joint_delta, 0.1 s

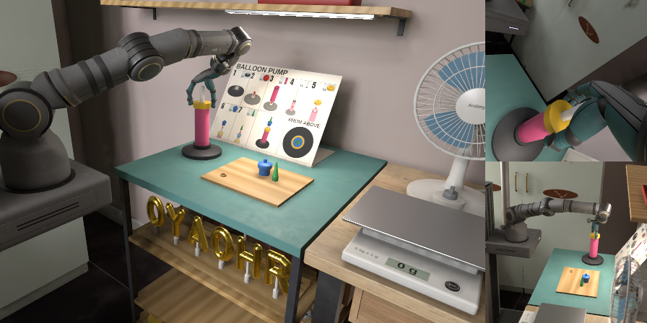R joints 32 62 48 38 -5 103 -105, 543 -56 1049, -1 0 -100, -26 97 1, 63, tips 13 1 104, 18 77 106, 3 77 105. Torso joints 581. Base. Camera -267 -778 1300, 76 53 -38, 58 -81 5

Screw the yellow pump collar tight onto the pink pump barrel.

R511491502520506484509491t500506500i500497500m500495500 B500500500
